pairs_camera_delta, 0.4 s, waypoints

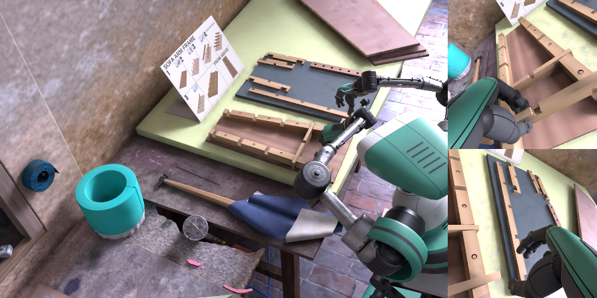R 471 -159 1861, 12 69 72, -39 -63 67, 42, tips 15 18 125, 24 75 126, 6 75 126, -10 41 66, -22 39 59. L 402 -12 1786, 11 65 75, 92 23 -33, 7, tips 14 -35 124, 24 -56 126, 6 -57 125, -10 -43 56, -22 -42 51. Base. Camera 1445, -12 -69 -71

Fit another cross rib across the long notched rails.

R: position x=-1 y=+0 z=+0 rotation rx=-0.1 ry=+0.1 rz=+0.1 grip=+1 thumb thumb_x=+0 thumb_y=+0 thumb_z=+0 middle middle_x=+0 middle_y=+0 middle_z=+0 ring ring_x=+0 ring_y=+0 ring_z=-1 little little_x=+0 little_y=+0 little_z=+0 | L: position x=+2 y=+9 z=+12 rotation rx=-0.3 ry=-0.3 rz=-0.6 grip=-7 thumb thumb_x=+4 thumb_y=-17 thumb_z=-6 index index_x=-2 index_y=+11 index_z=-4 middle middle_x=+0 middle_y=+7 middle_z=-3 ring ring_x=+0 ring_y=+1 ring_z=+1 little little_x=+0 little_y=+0 little_z=+0 | base forward=+0 left=+0 turn_left=+0.0
